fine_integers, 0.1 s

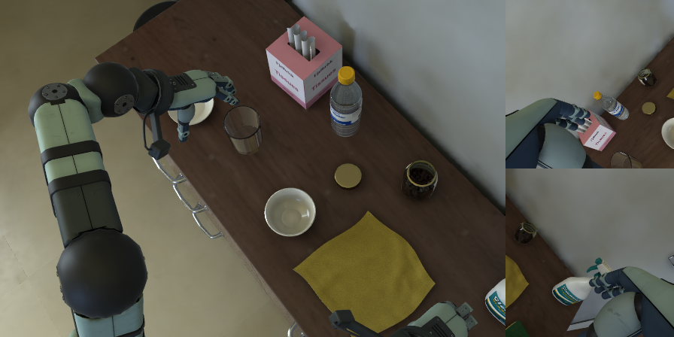R 447 -33 326, 0 0 -100, 100 0 0, 81, tips 13 -10 103, 18 89 104, 3 90 105, -11 90 102. L 394 406 389, 2 -4 -100, -100 -3 -2, 81, tips 13 10 103, 18 -89 104, 3 -89 105, -11 -90 102. Camera 274 -55 1196, 14 39 -91, 80 -59 -13
44712,-3343,32646,22211,22209,-34,8060,1251,-1033,10330,1776,8897,10428,329,8961,10529,-1056,8988,10219,39442,40610,38914,22380,-21808,598,8060,1261,1030,10331,1774,-8899,10427,335,-8948,10526,-1055,-9014,10208

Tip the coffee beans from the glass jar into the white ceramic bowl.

44749,-3373,32590,22221,22209,-18,8060,1251,-1032,10330,1776,8896,10428,329,8961,10529,-1056,8988,10219,42243,39116,35645,22600,-20893,1989,8060,1262,1028,10332,1774,-8899,10427,335,-8948,10526,-1055,-9014,10208
